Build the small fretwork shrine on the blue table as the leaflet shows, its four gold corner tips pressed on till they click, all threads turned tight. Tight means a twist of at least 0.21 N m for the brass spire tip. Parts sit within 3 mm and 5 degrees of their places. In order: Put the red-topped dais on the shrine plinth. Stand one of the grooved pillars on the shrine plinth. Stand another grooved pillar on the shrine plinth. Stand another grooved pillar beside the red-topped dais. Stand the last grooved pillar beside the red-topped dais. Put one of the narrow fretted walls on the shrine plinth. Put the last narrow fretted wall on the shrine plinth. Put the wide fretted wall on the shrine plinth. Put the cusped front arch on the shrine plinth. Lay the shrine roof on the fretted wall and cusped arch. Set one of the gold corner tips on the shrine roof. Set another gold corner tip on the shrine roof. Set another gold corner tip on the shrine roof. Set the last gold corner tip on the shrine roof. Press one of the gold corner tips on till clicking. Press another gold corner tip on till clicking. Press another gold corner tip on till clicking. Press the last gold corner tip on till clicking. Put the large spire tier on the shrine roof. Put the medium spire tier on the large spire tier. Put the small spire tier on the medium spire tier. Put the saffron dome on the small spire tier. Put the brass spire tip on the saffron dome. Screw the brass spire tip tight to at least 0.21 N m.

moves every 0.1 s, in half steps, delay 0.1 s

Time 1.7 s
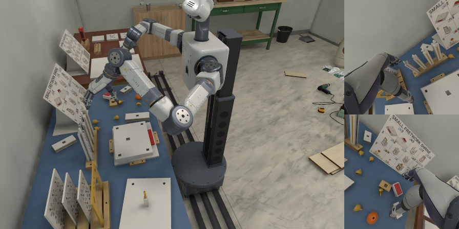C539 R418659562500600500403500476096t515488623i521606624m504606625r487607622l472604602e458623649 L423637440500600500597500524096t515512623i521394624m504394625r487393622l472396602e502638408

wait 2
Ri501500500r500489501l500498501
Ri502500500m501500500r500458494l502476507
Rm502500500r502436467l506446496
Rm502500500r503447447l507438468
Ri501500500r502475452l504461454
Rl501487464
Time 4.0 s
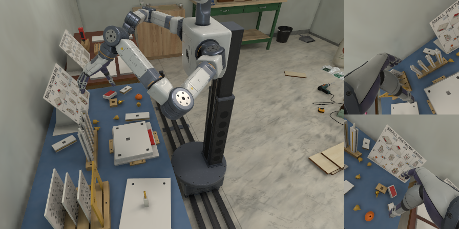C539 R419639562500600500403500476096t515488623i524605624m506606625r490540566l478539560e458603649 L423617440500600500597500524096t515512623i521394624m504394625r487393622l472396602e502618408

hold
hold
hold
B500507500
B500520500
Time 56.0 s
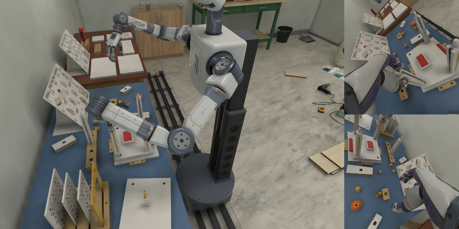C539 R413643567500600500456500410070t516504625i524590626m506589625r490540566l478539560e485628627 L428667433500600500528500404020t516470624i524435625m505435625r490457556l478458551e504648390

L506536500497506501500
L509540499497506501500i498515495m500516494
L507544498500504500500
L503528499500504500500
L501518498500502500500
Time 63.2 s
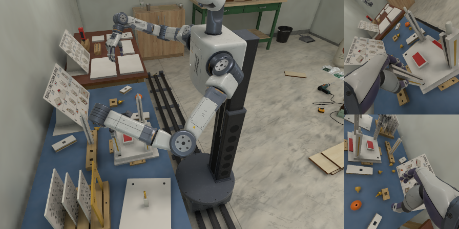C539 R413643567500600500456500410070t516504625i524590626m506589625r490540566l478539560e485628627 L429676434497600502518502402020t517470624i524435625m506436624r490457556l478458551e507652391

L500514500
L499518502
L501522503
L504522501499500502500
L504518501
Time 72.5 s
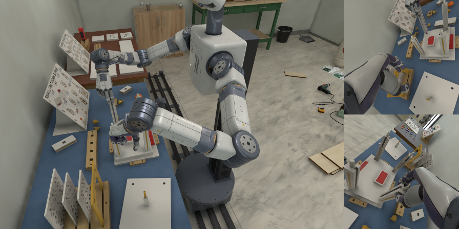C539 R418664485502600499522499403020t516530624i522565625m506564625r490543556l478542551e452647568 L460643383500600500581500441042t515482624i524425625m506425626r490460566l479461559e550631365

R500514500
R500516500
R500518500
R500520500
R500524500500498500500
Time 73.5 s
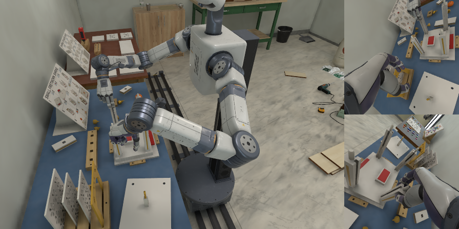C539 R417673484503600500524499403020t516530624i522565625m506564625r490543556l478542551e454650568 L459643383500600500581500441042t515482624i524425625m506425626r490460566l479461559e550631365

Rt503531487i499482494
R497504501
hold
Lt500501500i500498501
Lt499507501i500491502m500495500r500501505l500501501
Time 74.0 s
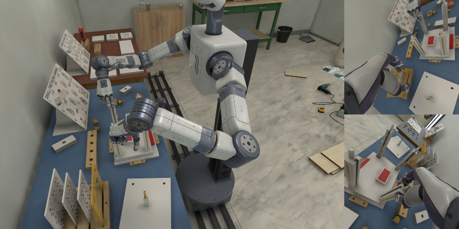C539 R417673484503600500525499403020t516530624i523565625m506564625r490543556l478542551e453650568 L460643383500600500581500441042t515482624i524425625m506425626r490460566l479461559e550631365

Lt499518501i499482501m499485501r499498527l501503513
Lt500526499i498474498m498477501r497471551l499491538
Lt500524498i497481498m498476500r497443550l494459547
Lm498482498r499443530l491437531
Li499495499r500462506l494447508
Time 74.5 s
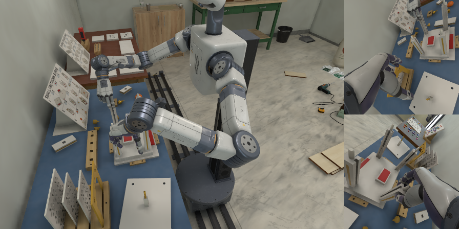C539 R417673484503600500524499403020t516530624i523565625m506564625r490543556l478542551e453650568 L460643383500600500581500441095t515508624i521397625m505400627r487424622l476441606e550631365

Lm500496499r501481498
Lr500489498l501489495
Rt502530488i498483494m500487494 Lt500498501i500501500m500502500r500496499l500496498
Rt500515496i499491498m500494498 L489506496500496500500t500482502i500512501m500512500r500511500l500510504
Rt500499500i500501500m499500500 L474512489500488500500t500483502i500512501m500512500r500512500l500509504
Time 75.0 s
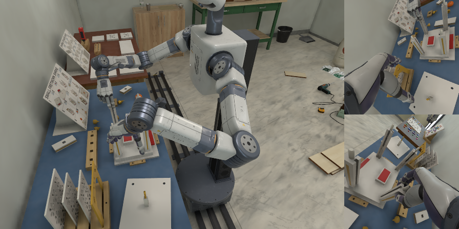C539 R417673484503600500524499403020t516530624i523565625m506564625r490543556l478542551e453650568 L460643383500600500581500441096t515511623i521397625m504395625r488395622l472398604e550631365

Rt500498500i500502500m499502500 L454522481500478500500i500510500m500512500r500511500l501508504
Rt500496500i500504500m500504500 L435532473500470500500t500492499i500509499m500512500r500511500l501511502
R498494499t500490500i500511500m501511500r500498502l500499502 L424538469499466502500t500490499i500511499m500512500r500512500l500516501
R498480499t500489500m501511500r500499504l501498503 L420538468499464502500t500489500i500511500m500512500r500512500l500512501
R500460500t500493500i500506500m500506500r500497505l501498506 L420536468499464502500t500488500i500513500m500512500r500512500
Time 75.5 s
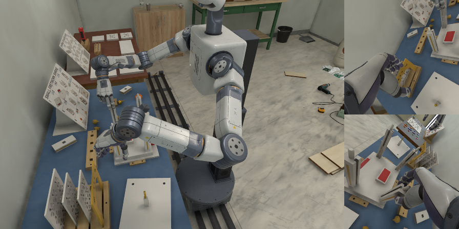C539 R417672484503600500524499403035t515522624i523573626m506572625r490542557l478541552e453650568 L446650377500600501592501461059t515489624i521416625m504415625r488415622l473420611e542635367

R500444500t500498500m500501500r500499506 L420536468499462502500t500490500i500513500m500512500r500512500l500505499
R500432506r500500504l500500503 L420538468499462504500t500498500i500502500m500501500r500505500l500502499
R499424515500504500500r500500504l500500502 L422538468499464504500t501487497i500507499m500503499r500505500l500505500
R498430542500510500500r500500502l500500502 L422538468499464504500t501500500i500501500m500501500l500502500
R497444575499518502500r500500502 L422538468499462502500t501488497i500509499m500506499
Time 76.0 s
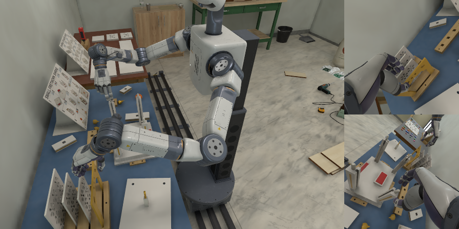C539 R417657486503600500523499403043t515518624i523576626m506576625r490540564l478540558e450644568 L426659369498600501600502491034t515475623i521428625m504425625r488427622l472426609e528640372

R496460601500524500500 L431534473497468501500t500503501i500501500m500504500
R497464609500526500500r500500501e524488593 L445524481497474501500t500492499i500504500m500501500
R497466609500526500500i501499500 L467514486497484501500t501484496i500508498m500503499
R499464606500526500500 L486506493499492502500t499504501i500498501m500500501
R499466606502526501500 Lt499509502
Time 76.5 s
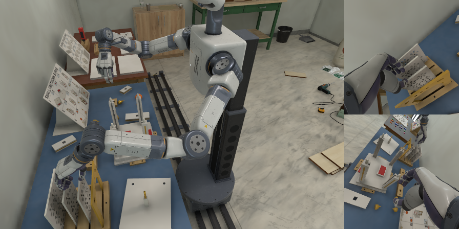C539 R416646511502600499502499400042t515518624i524576626m506575625r490540566l478540559e455640587 L412665363498600500599502513015t516464621i521436624m504430624r488429622l473427609e515641378

R499466606502524501500 Lm500499501
R496466607502524501500
R496466607500526500500
R496466607500526500500
R497466605500526500500
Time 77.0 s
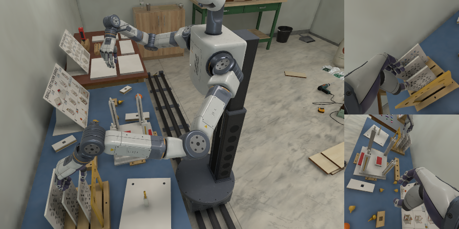C539 R415638538501600499479499402042t515518624i524575626m506575625r490540566l478540559e464636607 L412666363497600500599503514031t515476624i521430626m504430625r488429622l473427609e515641378

R497466605502526501500 L501500498
R497466605502526501500
R496470594503522499500
R497476573501516498500
R499486544500510500500
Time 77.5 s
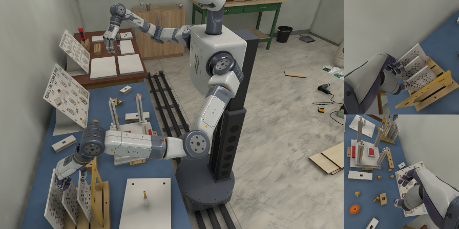C539 R414629564500600500459500409042t515518624i524575626m506575625r490540566l478540559e476628621 L412665363497600500599503514032t515476624i521430626m504430625r488429622l473427609e515641378

hold
hold
hold
R498500499
L499504502t500495500i500505500m500505500r500505500l500505500
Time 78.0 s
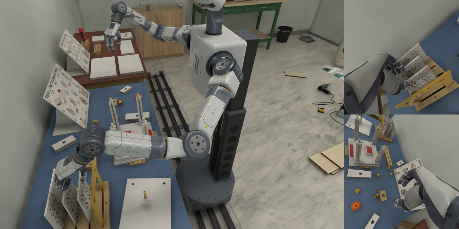C539 R414628567500600500456500410042t515518624i524575626m506575625r490540566l478540559e479627624 L412666363497600500599503514032t515476624i521430626m504430625r488429622l473427609e515641378

L498516506
L497532509t500498500i500502500m500502500
L496550511t501494499i500503499m500501500l500502500
L495558509t500495500i500506500m500505500r500506500l500505500
L496550505i500506500m500505500l500505500
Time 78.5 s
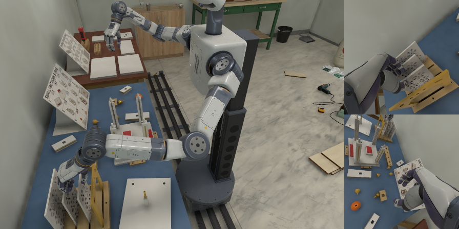C539 R414628567500600500456500410042t515518624i524575626m506575625r490540566l478540559e479627623 L411673365497600500599503514022t515471624i521435625m504434625r488434622l472432609e515643379

L499534502499500502500t500497500i500505500m500505500r500506500l500505500
L500516500t500496500i500505500m500505500r500505500l500505500
Lt500498500i500502500m500502500
L500500500t500496499i500503499m500501499
Lt500496500i500506500m500505500r500506500l500506500
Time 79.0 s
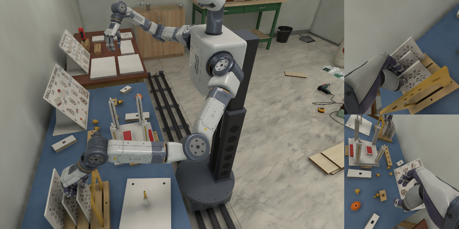C539 R414628567500600500456500410042t515518624i524575626m506575625r490540566l478540559e479627623 L411679365496600500599504514009t515465624i521442626m504441625r488443622l472440609e516646381

Lt500496500i500505500m500505500
Lt500501500i500501500r500505500l500506500
Lt500502500i500499499m500505500
Lt500495499i500505499m500501500r500504499l500504500
Lt501490497i500507498m500501499
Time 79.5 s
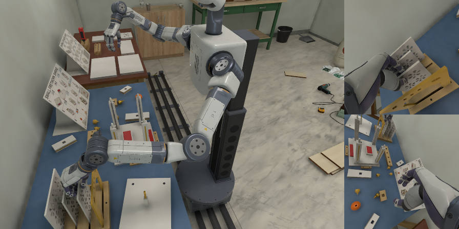C539 R414628567500600500456500410042t515518624i524575626m506575625r490540566l478540559e479627623 L411679365496600500599504514005t515465624i521444625m504447626r488448622l472447609e516647381

Lt501486496i500509497m500501498
hold
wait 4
L500488500
L500474500t500489497i499508498
L500452500i499507498m500501500
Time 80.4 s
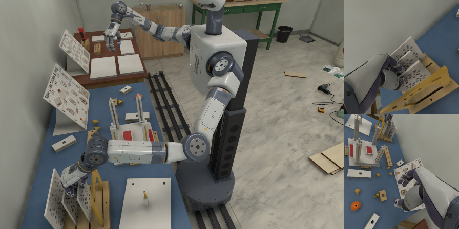C539 R414628567500600500456500410042t515518624i524575626m506575625r490540566l478540559e479627623 L411679365497600500599503514002t515463624i522446625m504447624r487449622l472450609e516646381

L500436500500504500500t500490497e491470488
L500414500500512500500m501500500e486458486
L500398500500518500500
L498386499500522500500
L500384500500524500500m499500500
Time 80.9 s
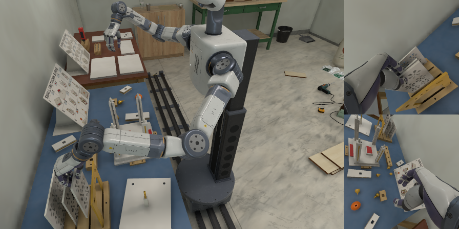C539 R414628567500600500456500410042t515518624i524575626m506575625r490540566l478540559e479627623 L411661365496600500600504507002t515463625i521446626m505446625r487450622l472450609e514639378

L499384502500526500500
L499386502500524500500
L501388504501524498500
L502388511501526498500
L506392530500532500500
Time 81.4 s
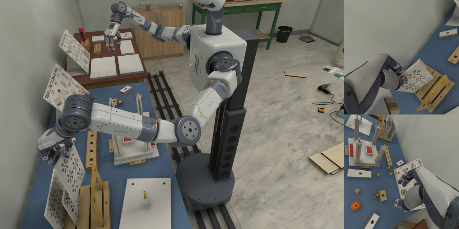C539 R414628567500600500456500410042t515518624i524575626m506575625r490540566l478540559e479627623 L411632365497600500599503486002t515463625i521446626m504446625r487450622l472450609e505623379

L509400548500534500500
L513420570500536500500
L517440589500536500500
L521464603500534500500
L521482609502532501500e493518508
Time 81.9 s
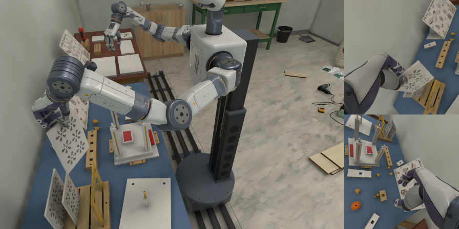C539 R414628567500600500456500410042t515518624i524575626m506575625r490540566l478540559e479627623 L414610379497600501591503458002t515463625i521446626m504446625r487450622l472450609e498611383

L520500611503530499500e492526510
L522506612503530499500e489528513
L522510612501528498500e486526516
L521510614501528498500
L522508612503528499500
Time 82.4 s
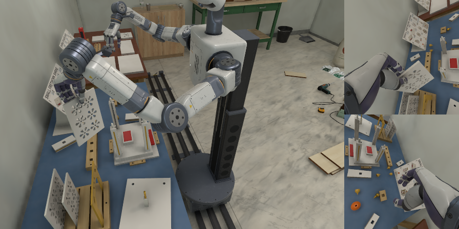C539 R414628567500600500456500410042t515518624i524575626m506575625r490540566l478540559e479627623 L419608407497600502576504435002t515463625i521446626m504446625r487450622l472450609e495616386

L520508611502528501500e486510516
L520508611502528501500e486504516
L522508612501528498500
L522508612503528499500
L522510612502528501500
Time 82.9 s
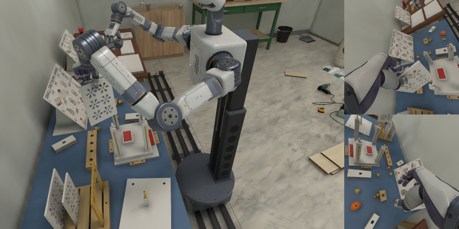C539 R414628567500600500456500410042t515518624i524575626m506575625r490540566l478540559e479627623 L424610435498600503558504419002t515463625i521446626m504446625r487450622l472450609e491619391

L520508611502528501500
L520508611501528498500
L522508612501528498500
L522508612500528500500
L523506610502528501500
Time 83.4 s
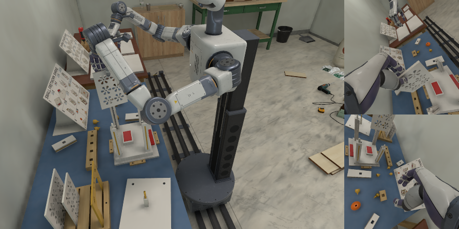C539 R414628567500600500456500410042t515518624i524575626m506575625r490540566l478540559e479627623 L429613463499600504536504407002t515463625i521446626m504446625r487450622l472450609e482622404

L522506607502528501500e476482543
L517506589500524500500e486468523
L512504563500516500500e492468510
L508502532e495484507
Le499498502
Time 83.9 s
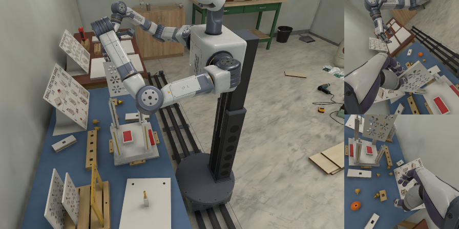C539 R414628568500600500456500410042t515518624i524575626m506575625r490540566l478540559e479627623 L434614488500600504515504401002t515463625i521446626m504446625r487450622l472450609e477617413

L500500500502500501500
hold
hold
L499506502500502500500e501498496
L499516504e503498492
